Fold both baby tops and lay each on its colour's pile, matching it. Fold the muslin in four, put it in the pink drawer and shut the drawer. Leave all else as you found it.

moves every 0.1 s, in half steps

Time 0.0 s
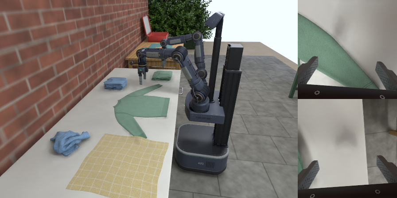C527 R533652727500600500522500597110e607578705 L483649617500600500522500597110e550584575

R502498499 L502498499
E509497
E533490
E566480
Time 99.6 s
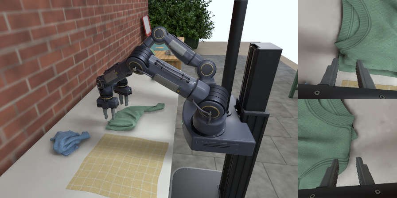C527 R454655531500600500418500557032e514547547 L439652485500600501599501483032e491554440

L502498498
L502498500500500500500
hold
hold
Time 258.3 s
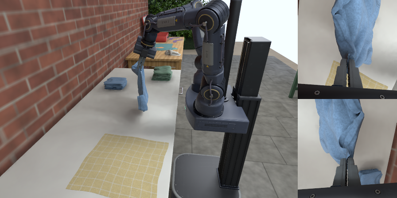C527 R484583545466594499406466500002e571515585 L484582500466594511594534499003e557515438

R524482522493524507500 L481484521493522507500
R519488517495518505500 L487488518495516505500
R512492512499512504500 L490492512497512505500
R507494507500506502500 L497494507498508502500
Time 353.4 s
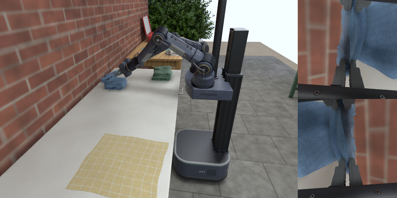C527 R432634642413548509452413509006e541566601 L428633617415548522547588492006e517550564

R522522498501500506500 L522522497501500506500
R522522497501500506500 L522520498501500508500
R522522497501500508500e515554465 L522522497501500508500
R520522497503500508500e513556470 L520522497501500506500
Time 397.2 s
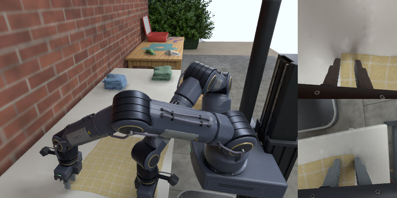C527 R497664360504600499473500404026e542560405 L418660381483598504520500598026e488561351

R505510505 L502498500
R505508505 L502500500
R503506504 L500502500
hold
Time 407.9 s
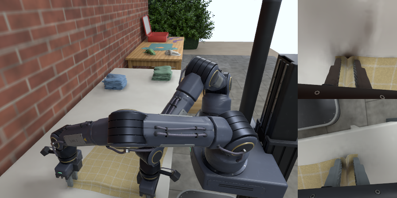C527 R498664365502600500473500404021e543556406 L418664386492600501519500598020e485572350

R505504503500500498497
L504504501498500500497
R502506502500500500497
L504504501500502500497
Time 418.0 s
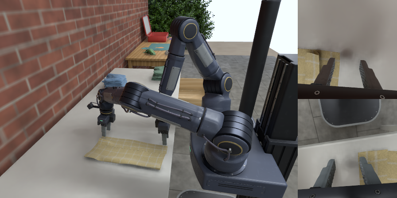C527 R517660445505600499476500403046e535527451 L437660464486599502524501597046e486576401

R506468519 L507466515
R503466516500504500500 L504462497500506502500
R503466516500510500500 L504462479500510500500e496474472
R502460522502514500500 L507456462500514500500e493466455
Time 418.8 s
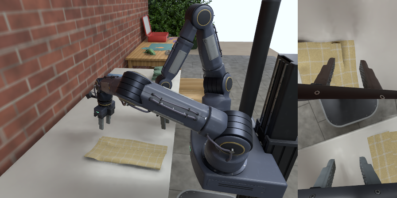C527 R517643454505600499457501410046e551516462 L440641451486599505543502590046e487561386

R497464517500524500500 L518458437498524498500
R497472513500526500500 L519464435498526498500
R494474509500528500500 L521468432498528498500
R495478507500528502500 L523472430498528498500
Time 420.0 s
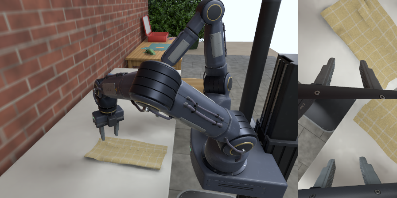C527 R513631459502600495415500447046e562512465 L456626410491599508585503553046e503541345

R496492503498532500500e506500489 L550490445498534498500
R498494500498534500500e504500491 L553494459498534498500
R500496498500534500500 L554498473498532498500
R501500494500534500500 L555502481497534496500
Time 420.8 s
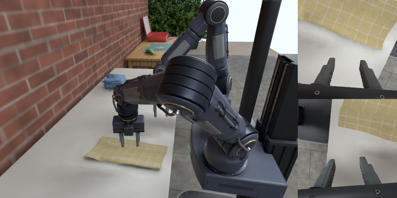C527 R511630454500600493400500497046e563513458 L480627397498600507600502503046e517536332

R496504470500534500500 L560516486500534498500
R498506470498530500500 L556518487500532498500
R499506474498526498500 L551518492500526498500
R498506482500520498500 L540514494498520498500
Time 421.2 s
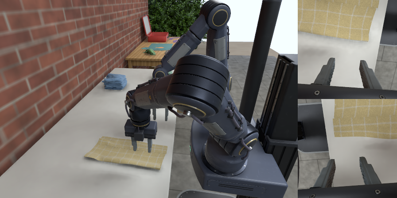C527 R510632449499600493401500517046e563514451 L490631394500600507599501483046e521535329

R500504488500514500500 L528508496498514500500
R501502494 L516504499
hold
hold
hold
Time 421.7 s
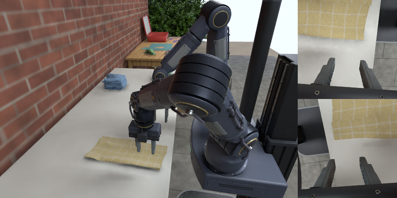C527 R510632447499600493403501523046e562515449 L494632394501600506597501477046e522534329

R502498500500500500539 L487500505500500500539
R502500498 L469502508
R499502496 L454504513
R497506495 L445506519
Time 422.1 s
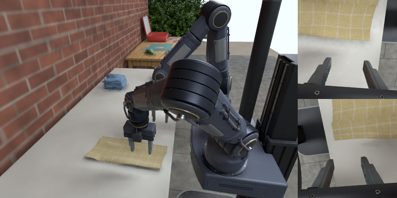C527 R510633446499600493403501523058e562515448 L487633395501600506597501477067e517537329

R497508495 L442508524
R494508493 L440508528498500500500e447538519
R494510491502500500500 L441510532
R494512489e487512474 L442512534
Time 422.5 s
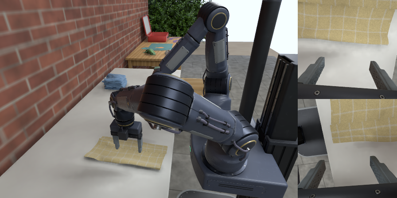C527 R508635445499600494403501523085e560516446 L474635401501600506597500477085e506545334

R493514487 L446514533500500500500
R491514486 L448516537498500500500
R487516484502500502500 L453516542
R487518484 L459518547498500502500
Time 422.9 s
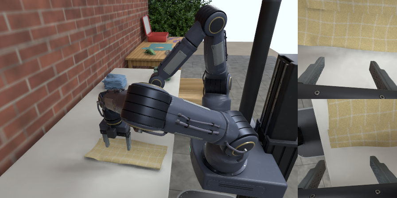C527 R506638441499600495403500523085e556519441 L463638408502600505597499477085e497552341

R486518480502498500500 L461518551498500502500
R482520481502498500500 L466520552496500501500
R482522479 L470522553
R482524479502500500500 L472522555498500502500e470536553
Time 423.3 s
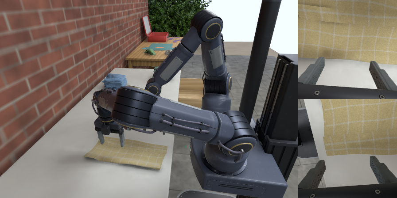C527 R502643437500600497403500522085e552523437 L455643419502600503597499477085e489558353

R481526477504500499500 L475524556498500502500e472538555
R481528477 L479528555498500502500e477536558
R483534475502498502500 L484534554496500503500e481536559
R485538477 L490540551
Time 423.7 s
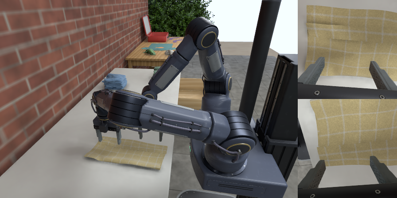C527 R498648432500600499402500522085e547529430 L450649429501600501597499476085e484566365

R490542480 L496542542
R493540485500500500500 L498540529
R495534487 L502532520500500500500
R498524492 L502524512
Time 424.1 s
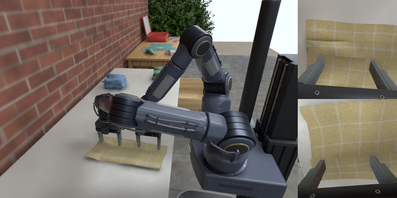C527 R495658428500600500402500521085e541535427 L448658438501600500597499477085e482572373

R501510496 L503510505
R502502500
L502498502
hold
R502500502
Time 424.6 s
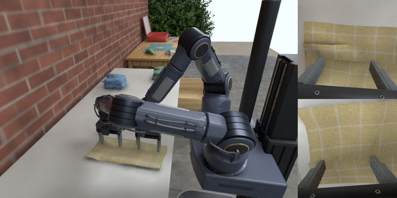C527 R495660427500600499402500521085e540536426 L449660439501600500597499477085e481573373

R503506504 L502506500
R503512504 L502512502500500502500
R501514504502500500500 L502514502
R501514504 L502512502
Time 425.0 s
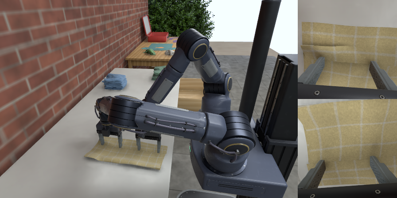C527 R495662428500600500402500522085e539537426 L449662439500600500597500477085e481574374

R502510502 L502508500
R502506502 L500504500
R502502500 L500502500
R502502500 L502502502
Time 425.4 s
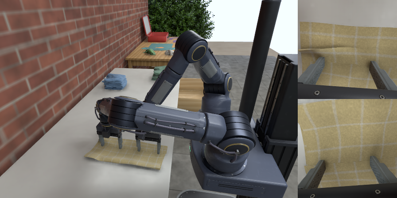C527 R495664428500600500402500521085e538539426 L448664439500600500597500477085e481575374

L502502502
R502502502
L502502500
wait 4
R502500502 L502502502
R503500504 L503500504
R504502507 L504502507
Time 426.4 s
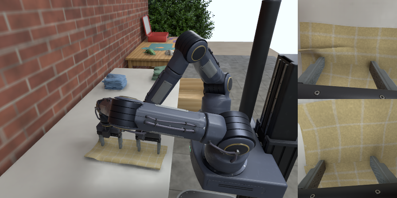C527 R495664428500600500402500521085e537539426 L449664439500600500597500477085e481575374

R504502509 L504502509
R504500511 L506500511
R505502513 L506502511
R505502513 L505502513
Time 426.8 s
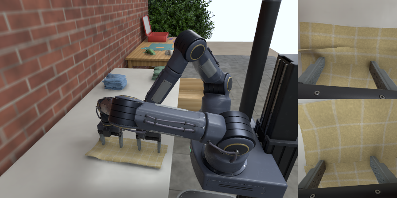C527 R496664430500600500402500521085e537538427 L449664441500600500597500477085e481575376

R505502513 L504502511
R505502513 L504502511
R507500513 L504502511
R507500513500500500500 L506502511
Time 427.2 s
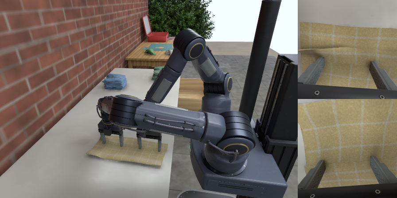C527 R497664433500600500402500522085e536537429 L449664443500600500597500477085e481575377

R504502511 L506500511
R504502507 L504502509
R504500507 L503502505
L503500504
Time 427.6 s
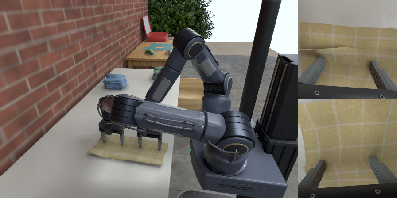C527 R497664434500600500402500521085e536537430 L450664445500600500597500477085e481576379

hold
hold
hold
R502490502498500500500 L502486500
R502480502496500501500 L503472495502500500500
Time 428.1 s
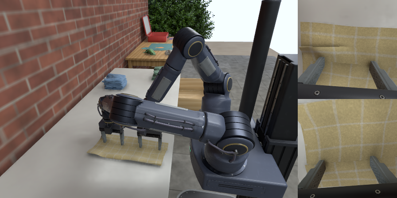C527 R497663434500600499402500521085e536536431 L450662445500600500597500477085e481575379

R502480502494502501500 L508462480506500499500
R502488500 L513462463510500498500
R500494498496500501500 L517468452510500498500
L524476448508500498500
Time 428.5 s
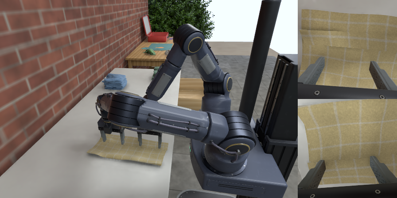C527 R497660434500600496402501522085e536534434 L453655436501600507597501477085e483569368

R502496500496500501500 L528484449508500498500
R502498500496500501500 L533486450508500498500
R502498502496500503500 L538488454508500498500e517484435
L543492459508500498500e517488442
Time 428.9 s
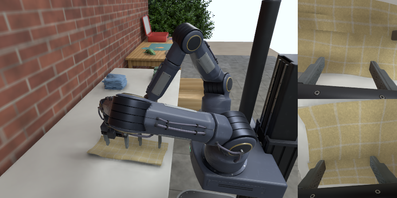C527 R497660434499600494402500522085e536533436 L460653426502599513597501477085e487563355

R502498500498500500500 L549498461506500499500e519486445
L554500467506500499500
R502500500498500500500 L558502472
L558502476504500497500
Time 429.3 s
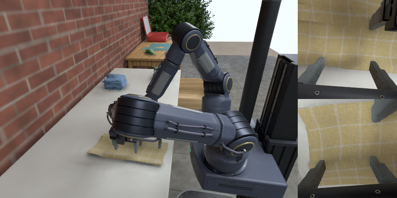C527 R497660434499600493402500522085e535533437 L470653420502599516597502477085e491559344

R502500502498500500500 L559506478504500497500
R500500500 L559506480504500499500
R502502500498500500500 L562508483504500499500
R502502500 L560510486504500499500
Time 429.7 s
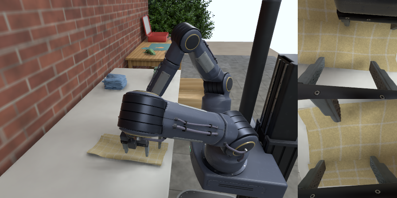C527 R497661434499600492402501522085e535533438 L484655415503598520597502477085e495555340

R502504500 L551518490e504500491
R502504498 L542522496
R500504500 L531522500
R500504502 L521516502
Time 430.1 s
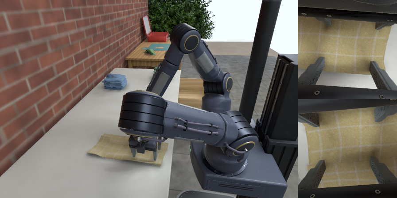C527 R497661433499600492402500522085e534533438 L491659414503598520597502477085e496555339

R502502502 L512510500
hold
hold
L500498502
hold
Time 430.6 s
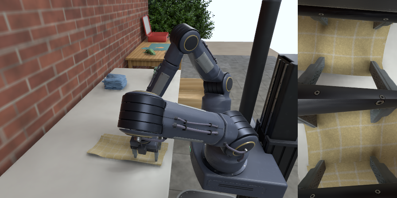C527 R497662433499600492402500522085e533533438 L492660414503598520597502477085e495556340

hold
R502500502 L502502502
R502504500 L502508502
R502508500 L500512502
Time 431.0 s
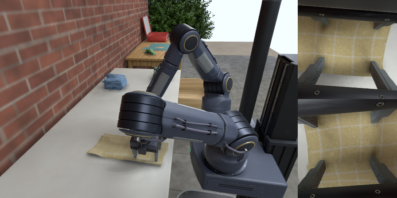C527 R497662433499600492402500522085e533534438 L492660414503598520597502477085e495556340

R500508500 L500512502
R502506502 L502510502
R502504502 L502506502
L502502502500500500500
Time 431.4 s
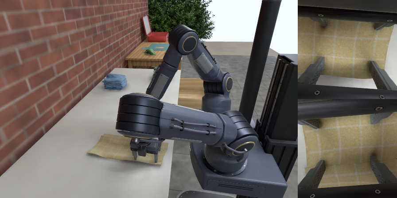C527 R497663433498600491402500522085e532535438 L492663414503598520597501477085e494557341

R502504500
L502502500
R502502502
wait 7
R503500504
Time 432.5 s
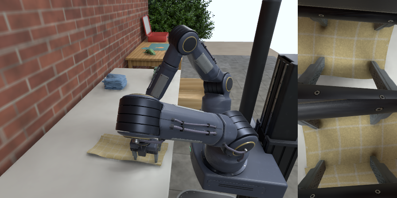C527 R497664433498600492402500522085e532535438 L492663414504598520597501477085e494558341

R504502507
R504502509
R507502513
R507502515 L502502502
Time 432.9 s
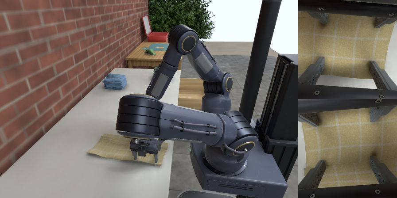C527 R497664434498600491402500522085e532534439 L492663414504598520597501477085e494558341

R507504515
R505504515500500500500
R506504517
R506504519
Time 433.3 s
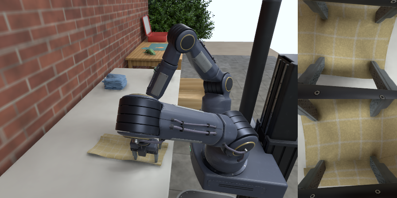C527 R497664437498600491402500522085e531534442 L492663415504598520597501477085e493558341

R508504519
R507504517
R507504515
R507504513
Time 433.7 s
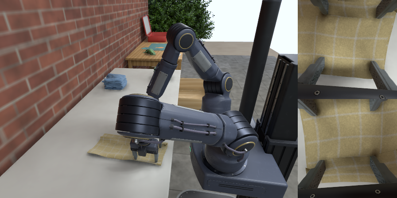C527 R498664439498600491402500522085e530533444 L492663415504598521597501477085e493558341

R505504513
hold
hold
hold
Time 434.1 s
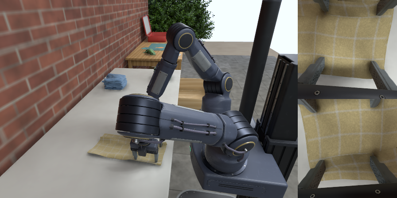C527 R498664440498600491402500522085e530533445 L492663415504598521597501477085e493558341

R503494505502500500494
R503484505
R505474503
R507466503
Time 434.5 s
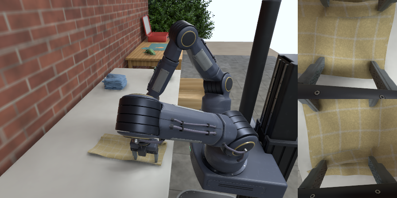C527 R499660441499600492402500522079e533531444 L492663415504598520597501477085e493558341

R513464503500498500494
R519466504
R526472505500500500494
R530478506
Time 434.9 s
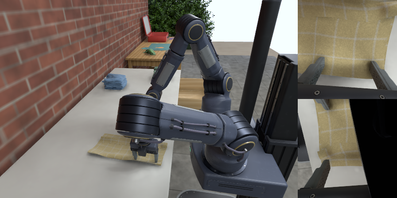C527 R503653441499600491402500521067e539526446 L492663415504598520597501477085e493558341

R530480506502500500494
R526484505
R521490504500500500494
R515494503
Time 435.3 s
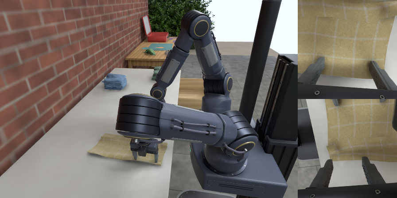C527 R508650442499600492402500521055e544523447 L492663415504598520597501477085e493558341

R511496502500500500494
R504498501
R502500502500500500494
hold
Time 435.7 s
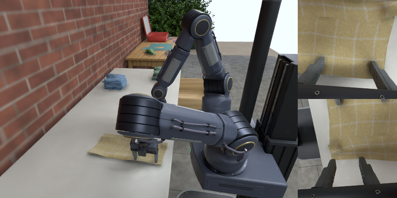C527 R508650443499600492402500521043e545522447 L492663415504598520597501477085e493558341

R502498500500500500497
R500492500 L500492500
R500486500502502500500 L500480498498504502500
R502478502502504500500e523494485 L498464500496506503500
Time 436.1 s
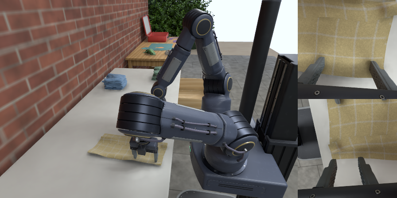C527 R508649443499600493402501522040e546521447 L492662414504598520597501476085e494557341

R504474501502506500500 L498454502495506503500
R504474501502506500500 L498456502496504503500
R502476502502504500500 L498462502496504503500
R500482500502502500500 L498472500
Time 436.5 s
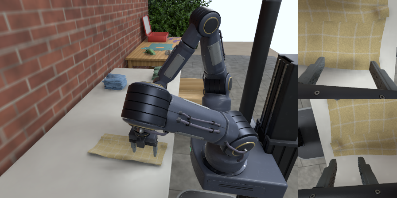C527 R509644443499600494403501525040e552520445 L491653414502599517596502473085e498551341

R500488500502502500500 L498478502498502500500
R502494500500502500500 L500490500498502500500
R502498502
hold
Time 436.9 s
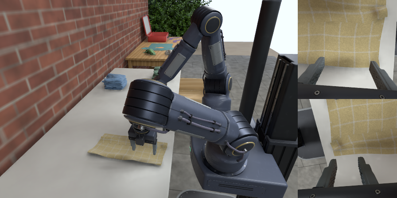C527 R508642443499600494404501527040e554519444 L491650414502599516596502471085e499549341

hold
L493494504498508500494
L478490504496516503500
L467488507496524503500
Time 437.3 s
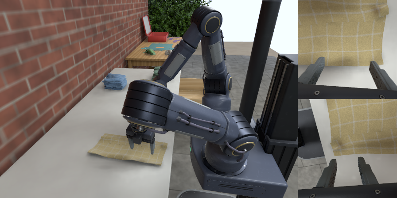C527 R508642443499600494404501527040e554519444 L489649415502599514594503466085e498550341

L459486508495532503500
L455486509493534504500
L453488510493534506494e480522514
L455488509493534506500e480522514
